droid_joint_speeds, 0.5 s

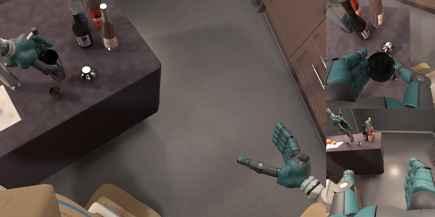R joints 32 40 43 103 -86 0, 619 -352 241, 34 85 -41, 91 -40 -9, 156, tips 0 -96 181, 43 93 184, 14 93 184, -14 93 184, -43 93 184. L joints -2 64 87 -102 59 -118, 497 564 199, 47 -17 -86, -34 -94 0, 74, tips 0 52 180, 43 -48 183, 14 -48 183, -14 -48 183, -43 -48 183. Torso joints 747. Camera 202 -123 1225, 33 15 -93, 52 -85 5

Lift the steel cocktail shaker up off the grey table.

[0.00, 0.00, 0.00, 0.00, 0.00, 0.00, 0.12, 0.000, 0.026, 0.001, 0.000, -0.027, 0.000, 0.000, -0.027, 0.000, 0.000, -0.027, 0.000, 0.000, -0.027, 0.000, 0.06, 0.05, 0.09, 0.04, 0.10, 0.03, 0.62, 0.000, 0.000, 0.000, 0.000, 0.000, 0.000, 0.000, 0.000, 0.000, 0.000, 0.000, 0.000, 0.000, 0.000, 0.000, 0.000]
